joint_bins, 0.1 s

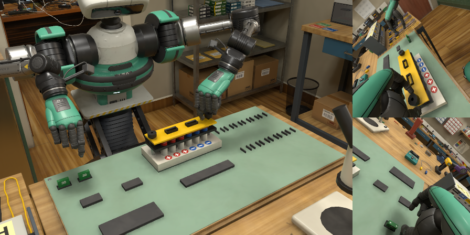R joints 129 87 -104 138 68 -72 55, 449 -256 990, 8 0 -100, 100 1 8, 19, tips 15 23 125, 15 71 125, 6 44 74, -10 40 66, -22 39 59. L joints 121 57 -102 105 126 -64 -42, 474 126 990, -1 1 -100, -10 100 1, 17, tips 16 -24 124, 15 -69 126, 7 -43 70, -10 -40 61, -22 -40 56. Torso joints 196. Base. Camera 1207 -392 1475, -76 43 -49, 50 87 -3

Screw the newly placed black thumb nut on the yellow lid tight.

128 128 128 128 128 128 128 51 128 128 128 128 128 128 128 128 128 128 128 128 128 128 128 138 133 119 142 103 139 178 46 128 128 128 128 128 128 128 128 129 128 129 130 128 128 129 128 128 128 128
